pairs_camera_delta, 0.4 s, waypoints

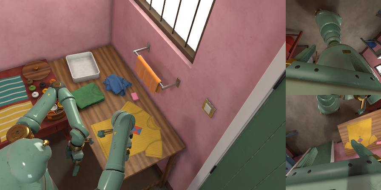R -100 232 1214, -12 63 77, -40 -74 54, 110. L -368 361 1417, -31 84 44, 46 54 -71, 110. Base. Camera 1672, 12 -63 -77

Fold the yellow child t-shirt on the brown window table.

R: position x=+0 y=+3 z=+2 rotation rx=-0.2 ry=+0.9 rz=+1.2 | L: position x=+22 y=-22 z=+40 rotation rx=+20.1 ry=+8.1 rz=-1.9
